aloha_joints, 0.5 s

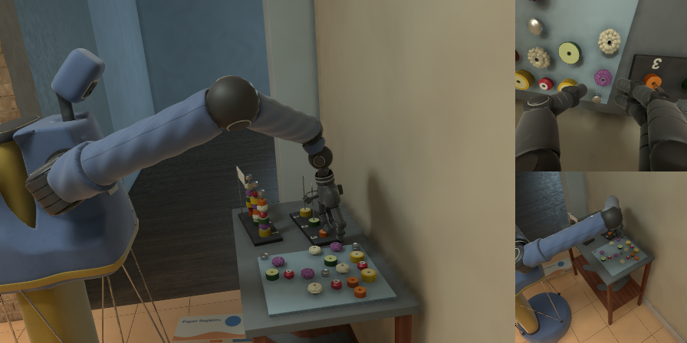R joints 115 23 -124 95 -61 13 62, 864 -104 91, 14 1 -99, -15 99 -1, 48, tips 0 -36 176, 15 35 178, -15 35 178. Torso joints 613. Base. Camera 556 -1370 736, 5 95 -31, 99 -8 -9
[2.002, 0.397, -2.161, 1.651, -1.069, 0.224, 1.084, 0.31, 0.000, -0.036, 0.176, 0.015, 0.035, 0.178, -0.015, 0.035, 0.178, 0.613, 0.000, 0.000, 0.000]

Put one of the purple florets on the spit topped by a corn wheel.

[1.948, 0.388, -2.185, 1.641, -1.026, 0.180, 1.082, 0.16, 0.000, -0.023, 0.176, 0.015, 0.022, 0.178, -0.015, 0.024, 0.178, 0.612, 0.000, 0.000, 0.000]
